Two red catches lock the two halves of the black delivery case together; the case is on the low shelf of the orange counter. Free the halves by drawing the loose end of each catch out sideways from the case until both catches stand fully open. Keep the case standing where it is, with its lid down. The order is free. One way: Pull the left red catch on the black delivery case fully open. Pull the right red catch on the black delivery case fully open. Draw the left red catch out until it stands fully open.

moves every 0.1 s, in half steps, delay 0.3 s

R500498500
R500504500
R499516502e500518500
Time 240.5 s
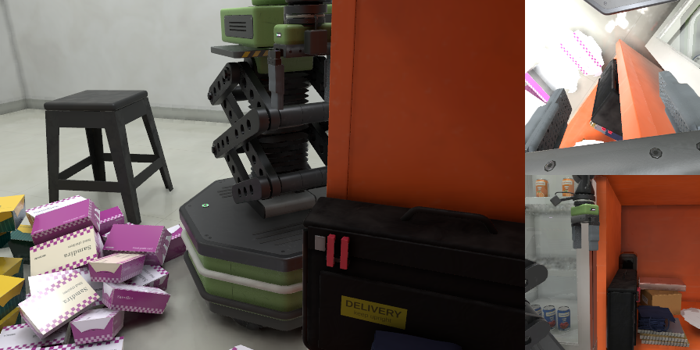C521 R520536438500600500592500540094e514413446

R499528502e499530502
R499532502e499534502
R504496493498500499500
hold
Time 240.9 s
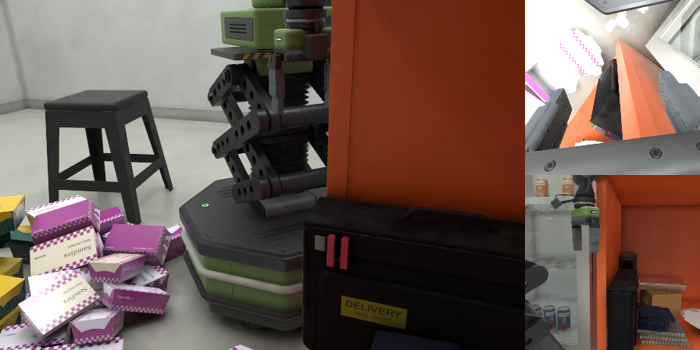C521 R520537437500600498592500540094e514414446

hold
hold
hold
R491498504498490500464
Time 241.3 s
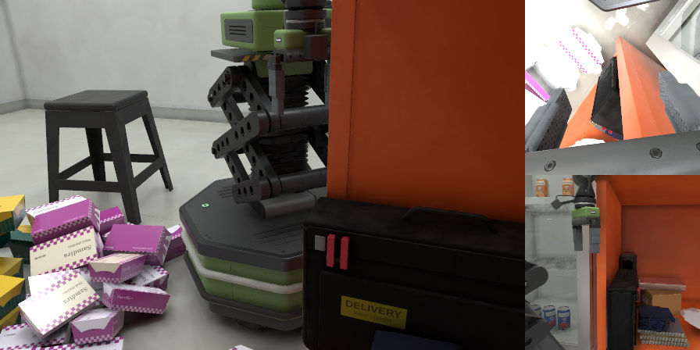C521 R520538437500600499592500539094e514415446

R479498505495480503500
R466500503491474504500
R461502500488468503500
R461504491488466503500
R463506483489466505500
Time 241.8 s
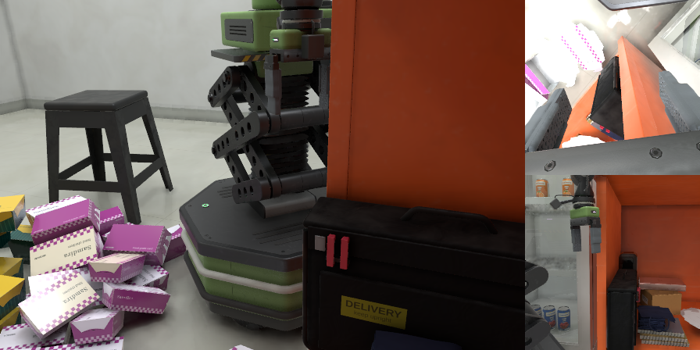C521 R517538437499600496587503549094e513414446

R467510475489466505500
R472510470489466505500
R475510467488466503500
R481512466488466503500
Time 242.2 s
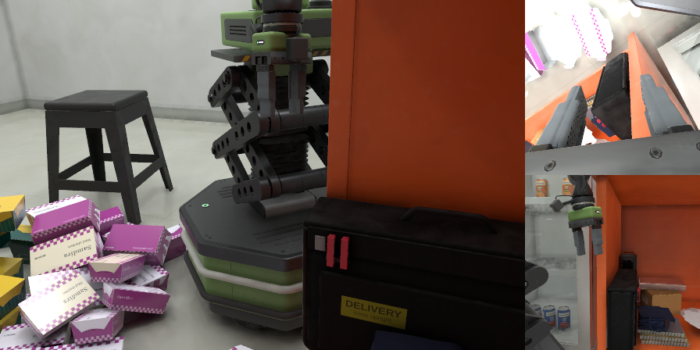C521 R509539435499599487572510569058e507416446

R485512465489466505500
R488512462489466505500
R492512461488466503500
R493512463488466503500
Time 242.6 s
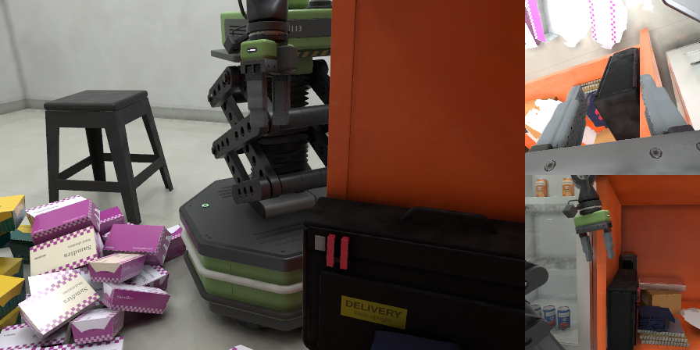C521 R504542427500598479551518584058e502419444

R495512462487464505500
R496512462487464505500
R498512461488466503500
R500512461488466503500
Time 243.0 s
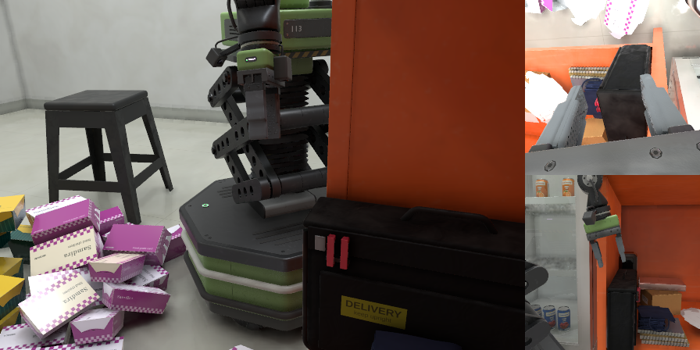C521 R502546418504596471527527592058e498424443

R503512462488466503500
R505514462488466503500
R505514464489466505500
R507512463489466505500
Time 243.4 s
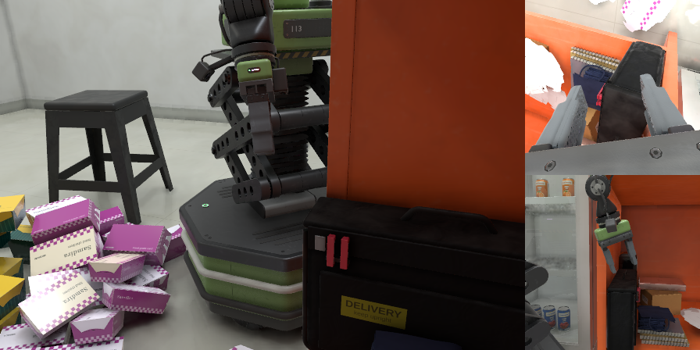C521 R502549409510593465501535593058e494429441

R509512463488466503500
R509514463488466503500
R512514464486466503500
R514514467486466503500
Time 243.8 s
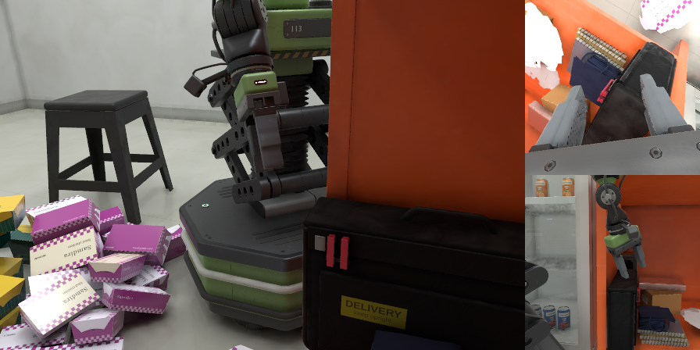C521 R504552401517590461476543587058e492436440

R514514467489466505500
R516514467489466505500
R521516468488466503500
R522516472488466503500
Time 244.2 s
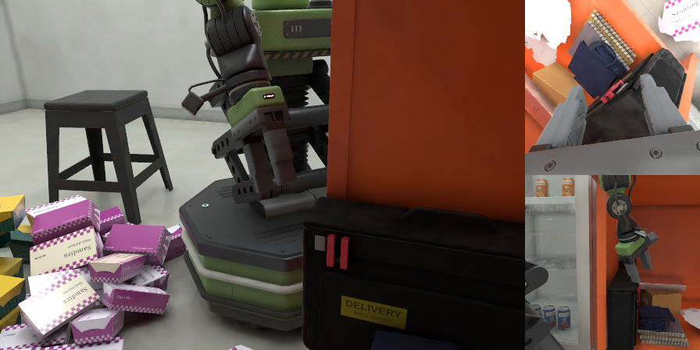C521 R506556393525587458453549574058e491443439

R522516474489466505500
R525516475489466505500
R526514481488468503500
R525512485490472502500
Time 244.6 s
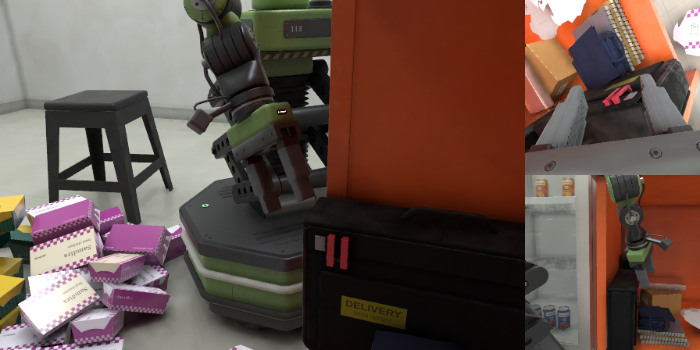C521 R511560386533585459434552554058e492452437

R520510491492480502500
R515506494494486501500
hold
hold
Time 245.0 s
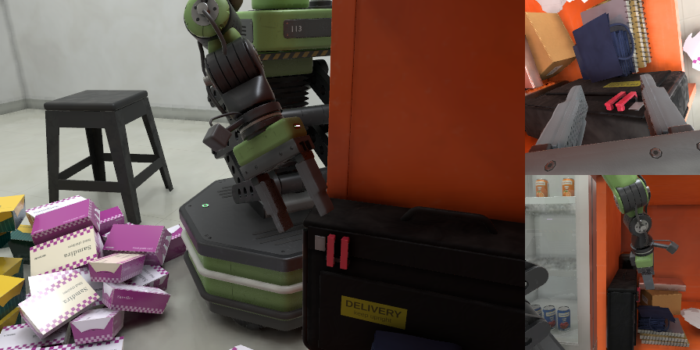C521 R516564382540583461423554534058e494460437

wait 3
R500496500
hold
hold
R499496502
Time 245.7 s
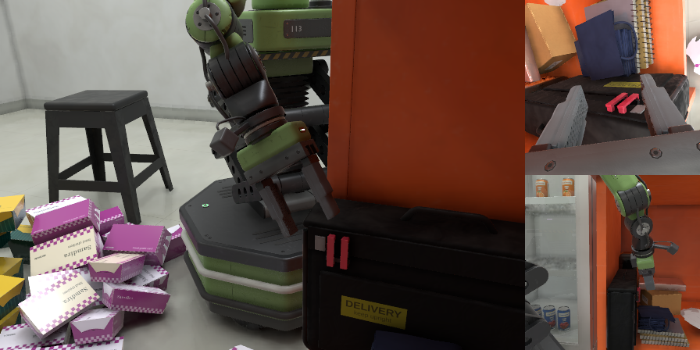C521 R518565381542582462421554530058e494463437

hold
hold
R500506500e494510501
R500518500e494522501
R500524502e498528500
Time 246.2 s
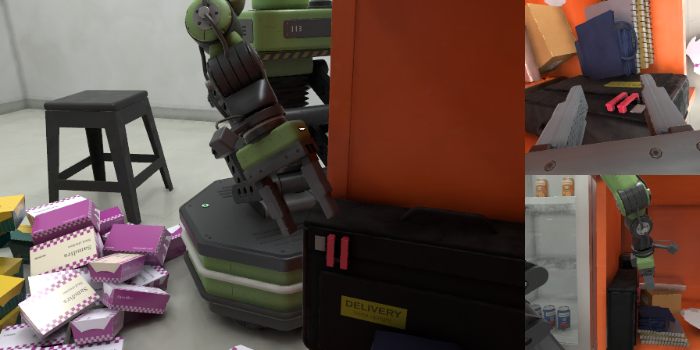C521 R518564381542582462421554530058e494462437

R500518502e500520500
hold
hold
hold
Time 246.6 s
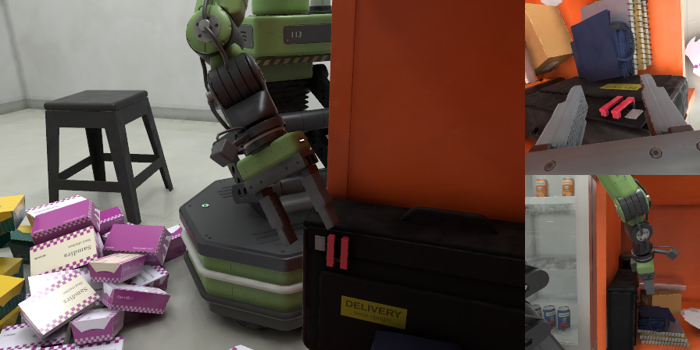C521 R518569381542582462421554530058e494466437

hold
hold
R522520498510492499500
R541540498520484499500
R539538507518488499500
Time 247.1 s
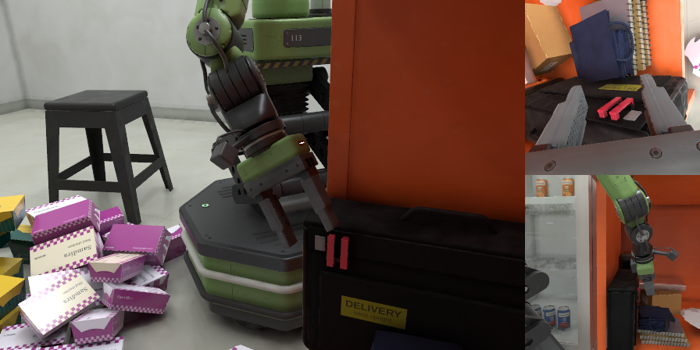C521 R518569381542582461421554530058e493467437

R524524514510494499500
R518514514506496499500
R514510513504498499500
R510504508
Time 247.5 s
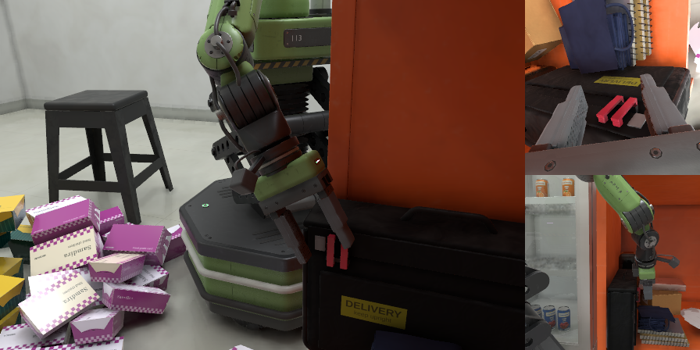C521 R524576381545586474419551529058e497478438

R505502505
R501500504
hold
hold
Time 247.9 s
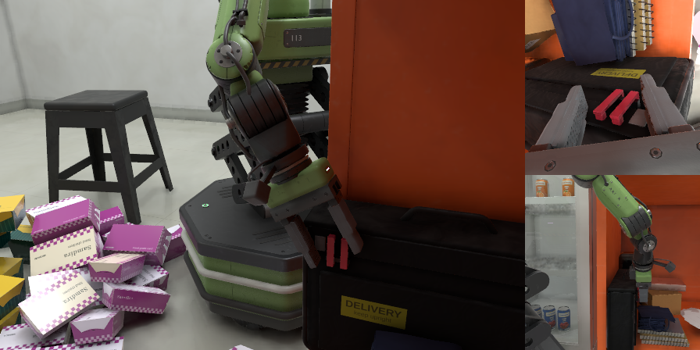C521 R527579383545586478419551529058e498480439

R500496500500500500475
hold
hold
hold
hold
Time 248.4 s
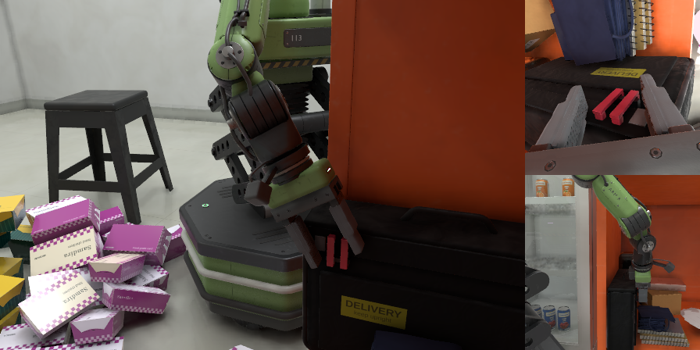C521 R527579384545586478419550529058e498480439

hold
hold
R500498500494498501500
R502498500485498506500
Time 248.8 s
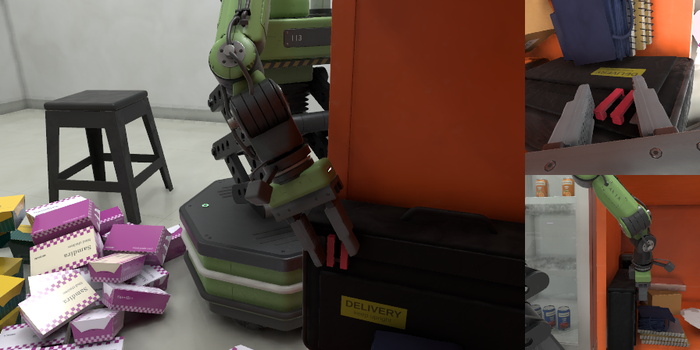C521 R527579384545587478418550530042e499480438

R501496498475498508500e529470491
R501494498469498510500
R501494498466500511500e541482492
R501494498465498509500e545492497
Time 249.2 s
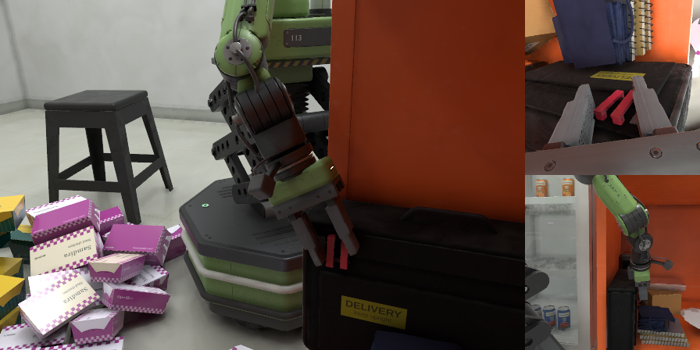C521 R527578383541587472416548525042e500477437

R502496500479498505500
hold
hold
R502502501500498498517
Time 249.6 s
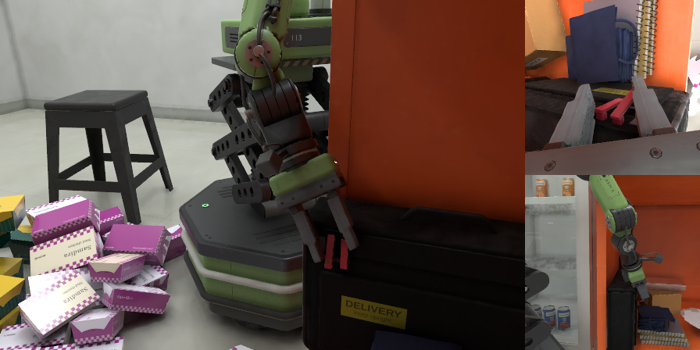C521 R527577382534581452412546515041e510472436

hold
hold
hold
R500498500501500498500
R502504501513502493500
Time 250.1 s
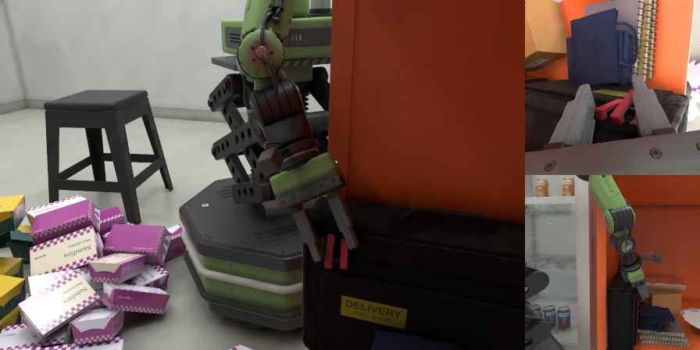C521 R527577383534581451412545514047e511472436

R504510501524504488500
R504512501528506487500
R502514501530506488500
R504514501530504488500
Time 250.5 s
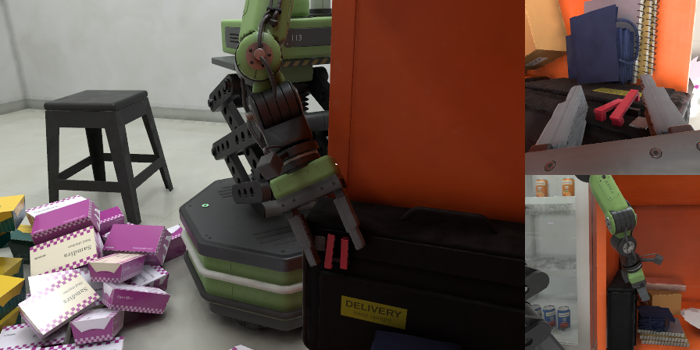C521 R527578382536582454413547516058e509473436

R504510501528504489500
R502502501516504492500
R503496497505502497500
R504492493500500500500
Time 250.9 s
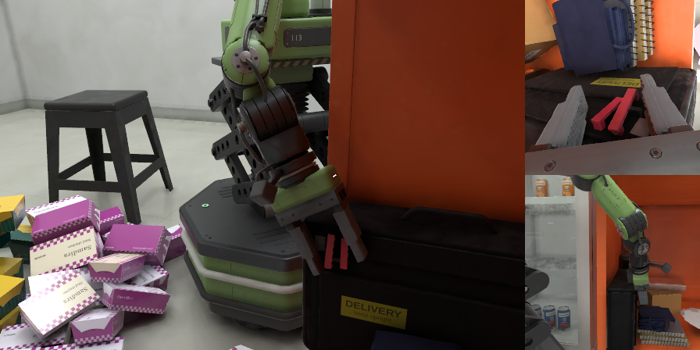C521 R528582382542586472419550530058e503482438

R500490492496502501500
R499488488494502501500
R496486484494502501500
R496484483492504502500
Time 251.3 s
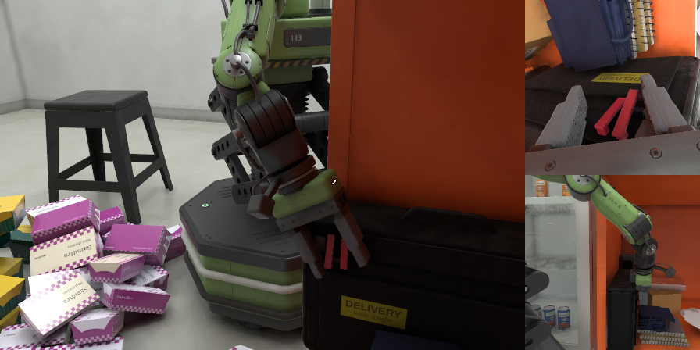C521 R529582382545587478421550536058e501488441

R496482484492504502500
R497482486492504502500
R497480486492504502500
R497478488492504502500
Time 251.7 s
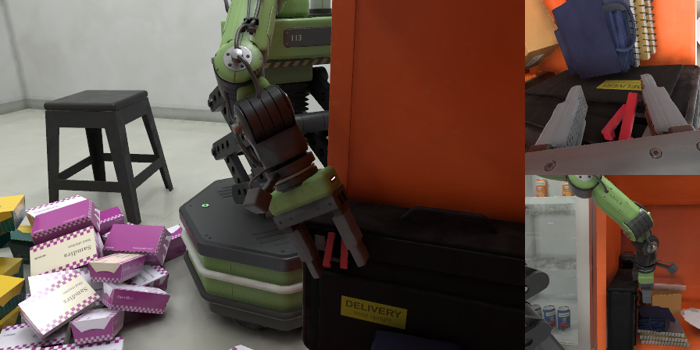C521 R528580378543586473421550536059e501485440

R498480490494504501500
R499484494496502501500
R500490498
R496500509501502496500
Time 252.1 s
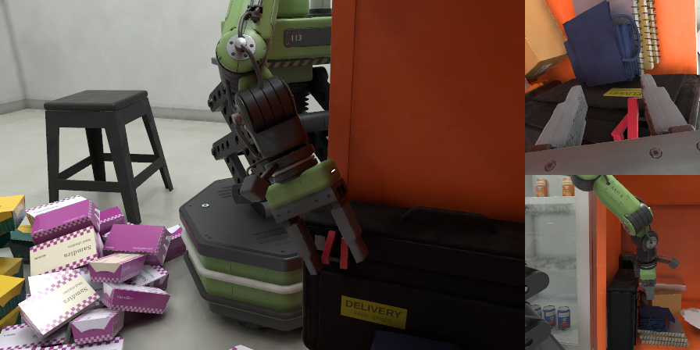C521 R526576376540586467421550536059e503480438

R495510520506502492500
R504520524507492488500
R519524524505484486500
R525522525504482484500
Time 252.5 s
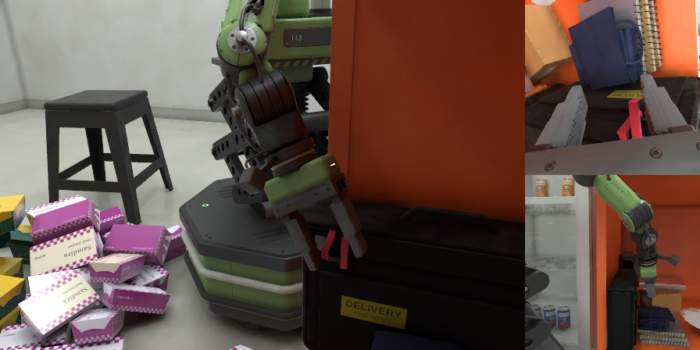C521 R526575375540585466422551536058e503478437

R524516523504484484500
R512506515
R504498509
R503496503500500498500
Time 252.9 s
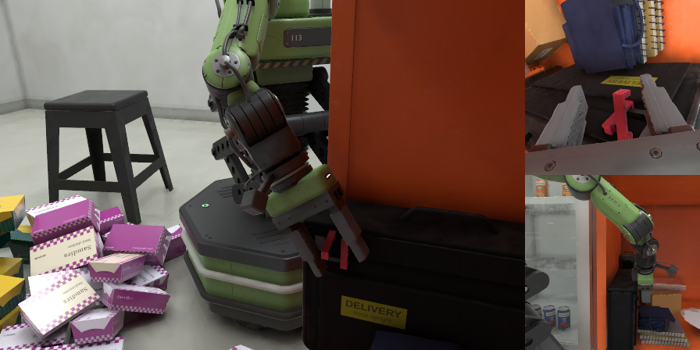C521 R529580380551582474424557532058e498491442

hold
hold
hold
hold
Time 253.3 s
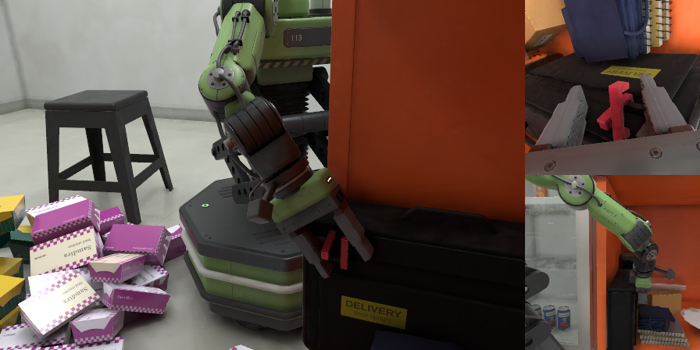C521 R531581382555580477426560530058e497496445

hold
hold
R501496504
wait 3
R500498502500500500468
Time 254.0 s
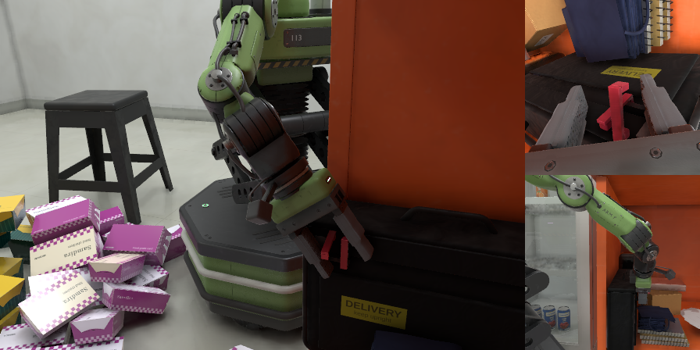C521 R531581383555580477426560530058e497496445

hold
hold
hold
R500496500
hold
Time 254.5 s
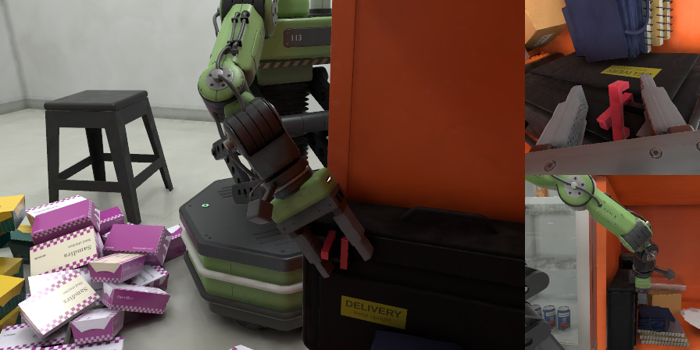C521 R531581383555580477426560530050e497496445

R502500501494500500500
R502498500488502501500
R500496498482504502500
R497496495474502504500
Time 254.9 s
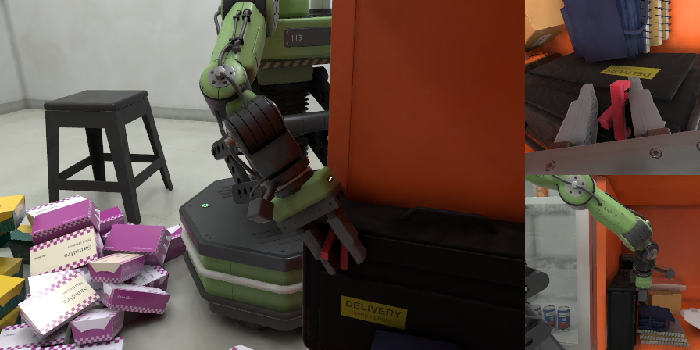C521 R531581382554581477425559530035e497496444

R497494495469500508500
R497494497469500508500
R497494495477500506500
hold
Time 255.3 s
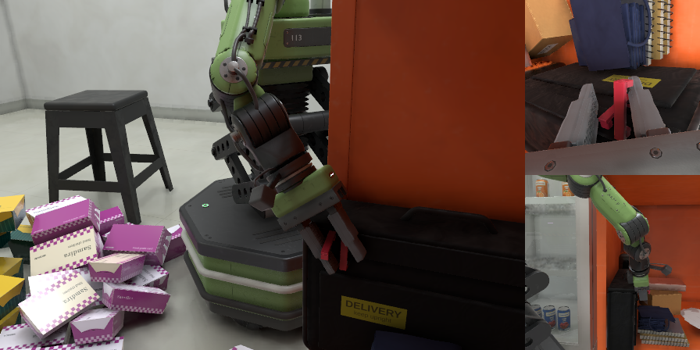C521 R531580382550579465422559522035e501486440

R498498499494498501500
hold
hold
R498500499496498501535
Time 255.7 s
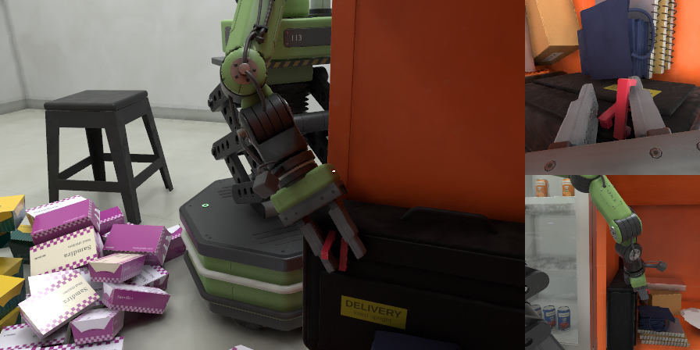C521 R530579381547576455420558516035e506481438

hold
hold
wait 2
R500496500
hold
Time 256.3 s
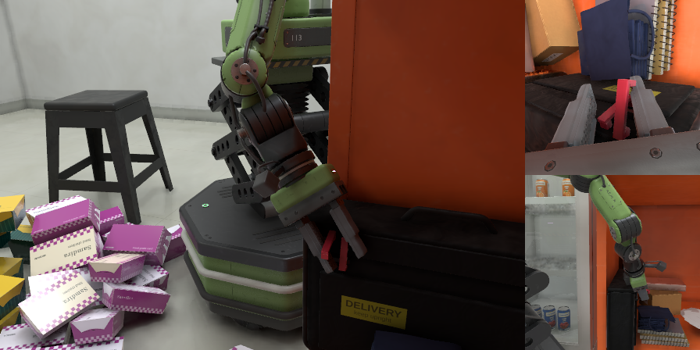C521 R530580381546576455420558515046e506481438

hold
R502498501506502499500
R506500500518504498500
R510500499526504497500
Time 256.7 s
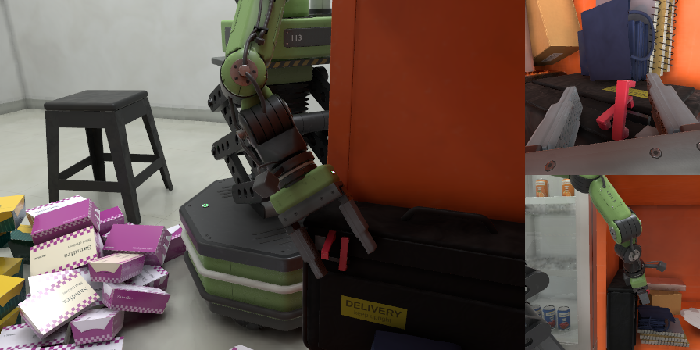C521 R530580381546576454420558514070e506481438

R513500501528506497500
R511502501528506497500
R513502501530504496500
R510498499522504498500
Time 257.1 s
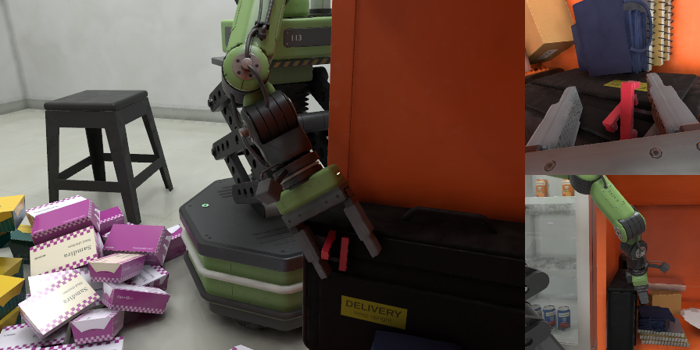C521 R532580381547581465421556525070e505482438

R504494499512506499500
R503494497
R501496496501504498500
R498492490499506494500
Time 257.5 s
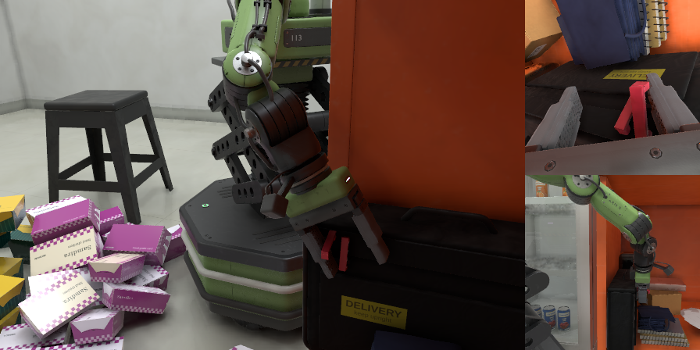C521 R534581380547586478423552538070e503490441

R494488483493510489500
R491486480489512488500
R492484484486512487500
R493484487487512489500
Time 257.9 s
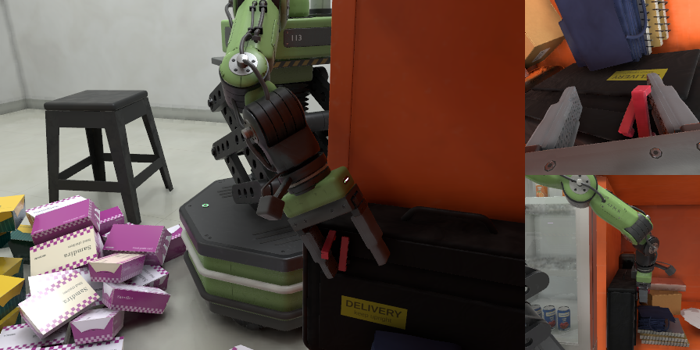C521 R533580379548584477426553542071e502493442

R493486489489512490500
R494488493492508494500
R497492497495504497500
R494492501
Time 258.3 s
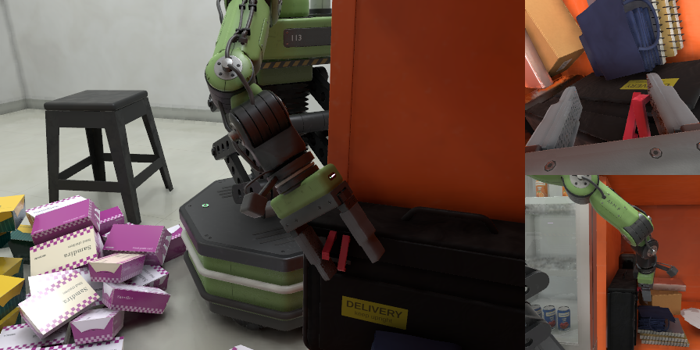C521 R531577375553577464436564543070e498490442

R489492507
R483484513499498502500
R478474518498496509500
R477462516497494513500
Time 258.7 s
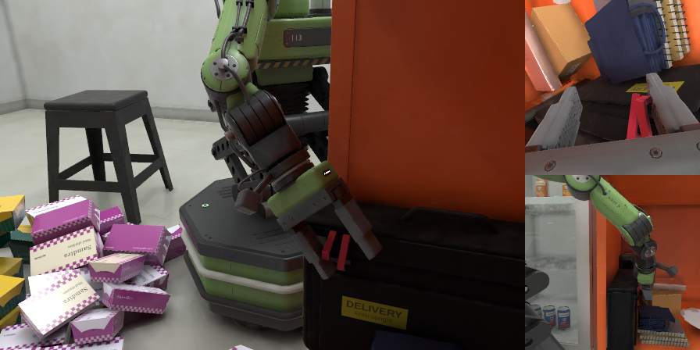C521 R530576375553575461438566543070e498488441

R482454511498492517500
R494458500501490518500
R512470491502486516500
R518482489501488512500
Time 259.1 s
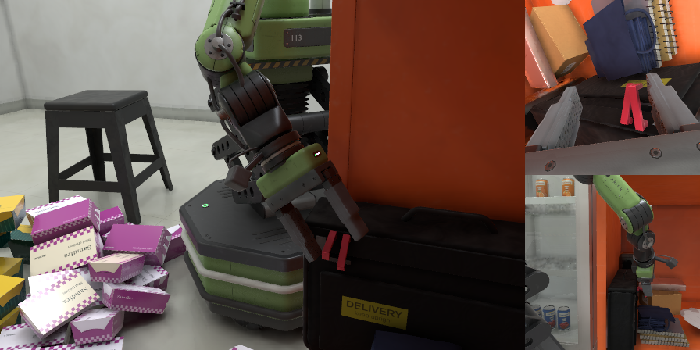C521 R525570378549578462432562540070e499477438

hold
R502496500500500502500
hold
hold
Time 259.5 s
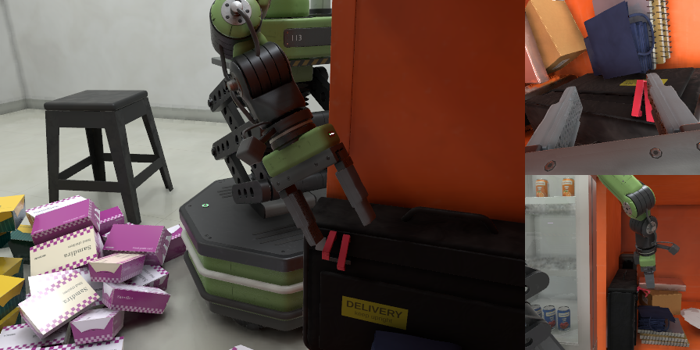C521 R527564376543583465423554534070e505468436

R509510494503498503500
R515522488503498505500
R513526493503498503500
R507524502
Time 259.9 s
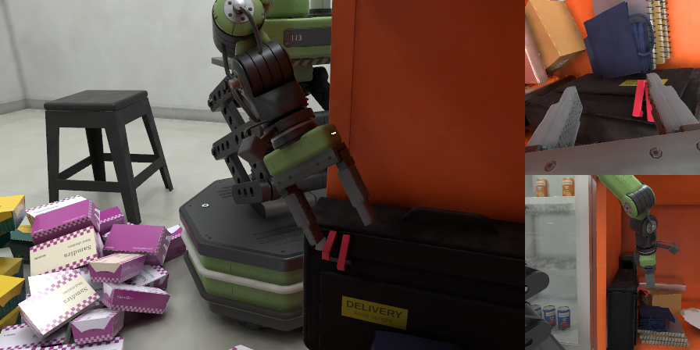C521 R527565376542584466423553534070e506468435

R504524507502500500500
R504522509
R503516512502498500500
R503514512
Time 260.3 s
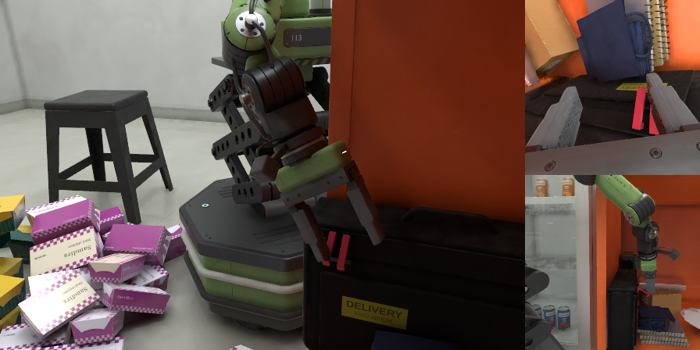C521 R530571374541586469421551534070e506475436

R510522506502500500500
R516530500503502497500
R514518498
R507500496500502500500
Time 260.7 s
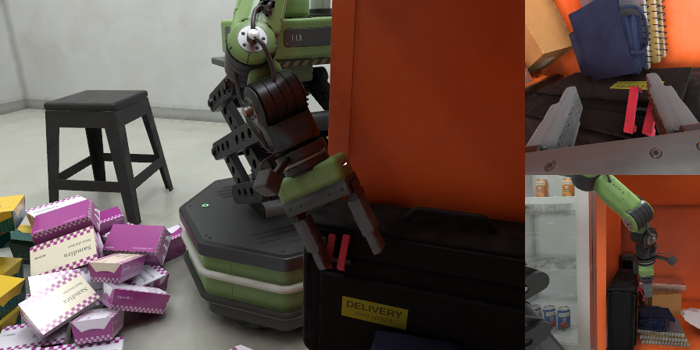C521 R531575376542586470421550534070e506480437

R505490495498502500500
R500488494496502501500
R497482488496502501500
R495478487494502501500
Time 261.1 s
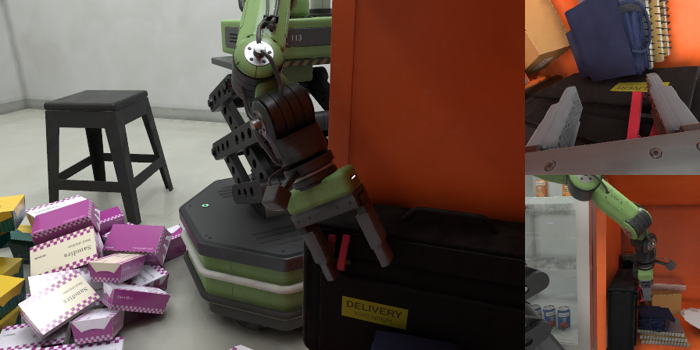C521 R534579376542586471422550536070e506487440

R495476489494504501500
R496478491494504501500
R499484494
R498490499498500500500
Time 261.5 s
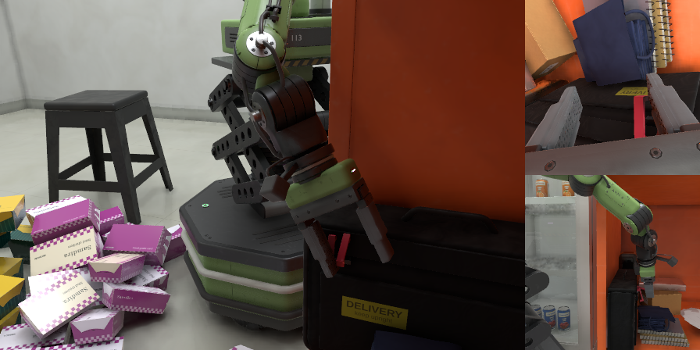C521 R533575373540585467422551536070e507483438

R493498504
R488506509
R479516516502498500500
R474522521506496499500
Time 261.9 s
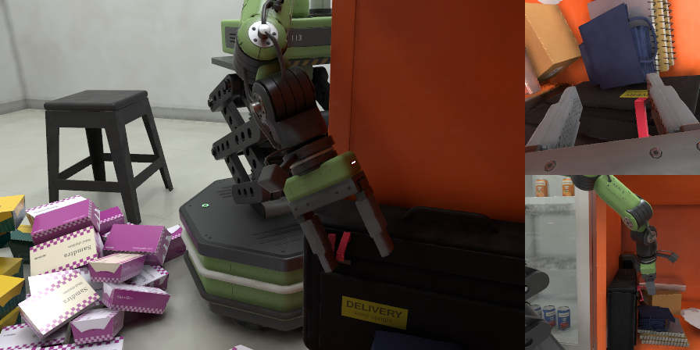C521 R532573372539585465422551536070e508479437

R480524528510494498500
R491522529509494496500
R499514519
R500502506502500500500
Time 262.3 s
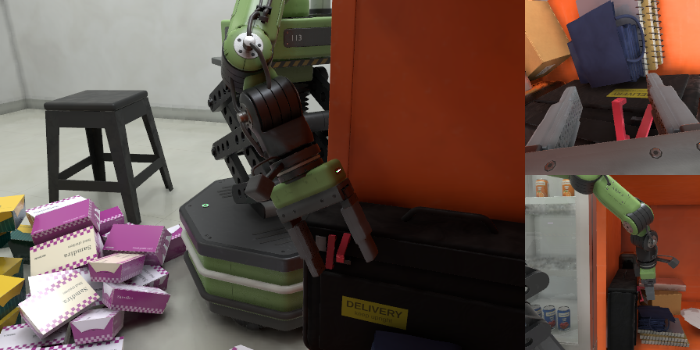C521 R527577375541586468422551536070e505482438

hold
hold
R512506515505496497500
R523514527511494495500
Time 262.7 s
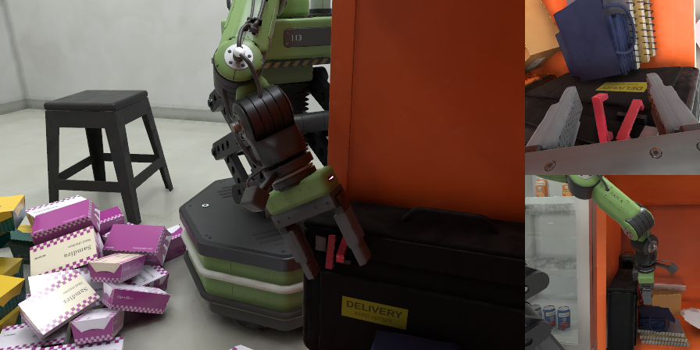C521 R527580379542586472422550536070e502486440

R519508520507496496500
R511496503
R503492495498500500500
R499492490
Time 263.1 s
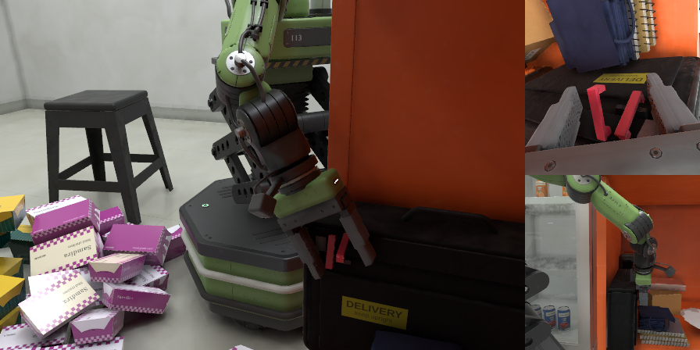C521 R530582382545586478422550537070e502489441

R496488484496502501500
R495486481492504502500
R493482481492504502500
R494480483492504502500
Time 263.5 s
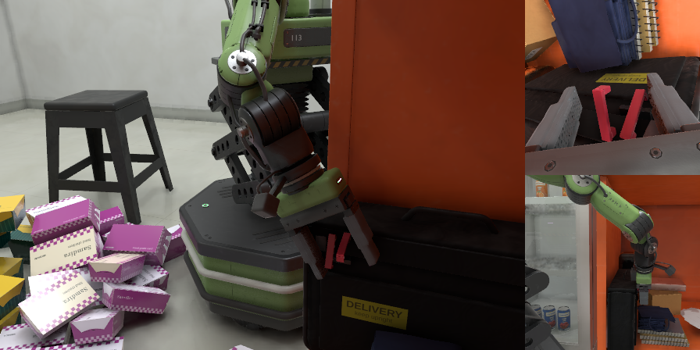C521 R530581380544586476422550536071e502490441

R494480483492504502500
R495478487492504502500
R495476489494506501500
R496476491495504503500
